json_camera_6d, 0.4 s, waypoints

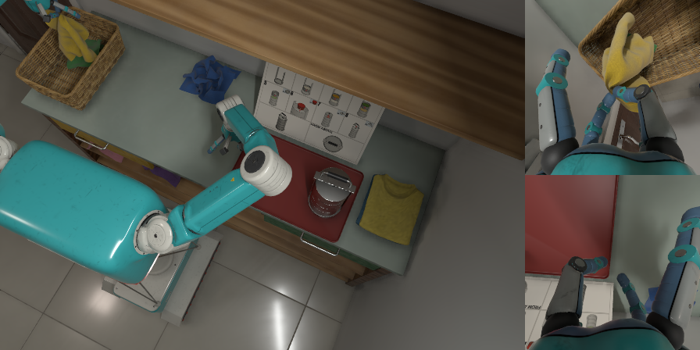R -86 -113 1315, 1 34 94, -43 -85 31, 24, tips 0 -19 123, 96 0 108, 0 19 123, -96 0 108. L -679 -542 1298, 12 4 99, -26 96 -1, 0, tips 0 10 121, 75 0 122, 0 -3 122, -76 0 122. Base. Camera 1330, 0 -34 -94
{"right": {"position": [-0.086, -0.113, 1.315], "rotation": [-0.903, 0.407, -0.136, -0.429, -0.847, 0.314], "gripper": 0.024, "thumb": [0.000, -0.019, 0.123], "index": [0.096, 0.000, 0.108], "middle": [0.000, 0.019, 0.123], "ring": [-0.096, 0.000, 0.108]}, "left": {"position": [-0.679, -0.542, 1.298], "rotation": [0.957, 0.261, -0.125, -0.264, 0.964, -0.009], "gripper": 0.000, "thumb": [0.000, 0.010, 0.121], "index": [0.075, 0.000, 0.122], "middle": [0.000, -0.003, 0.122], "ring": [-0.076, 0.000, 0.122]}, "base": [0.000, 0.000, 0.000]}

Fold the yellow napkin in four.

{"right": {"position": [-0.086, -0.113, 1.315], "rotation": [-0.903, 0.407, -0.136, -0.429, -0.847, 0.314], "gripper": 0.024, "thumb": [0.000, -0.019, 0.123], "index": [0.096, 0.000, 0.109], "middle": [0.000, 0.019, 0.123], "ring": [-0.096, 0.000, 0.108]}, "left": {"position": [-0.656, -0.494, 1.279], "rotation": [0.994, 0.066, -0.088, -0.076, 0.991, -0.114], "gripper": 0.000, "thumb": [0.000, -0.012, 0.104], "index": [0.075, 0.000, 0.122], "middle": [0.000, 0.029, 0.091], "ring": [-0.076, 0.000, 0.121]}, "base": [0.000, 0.000, 0.000]}
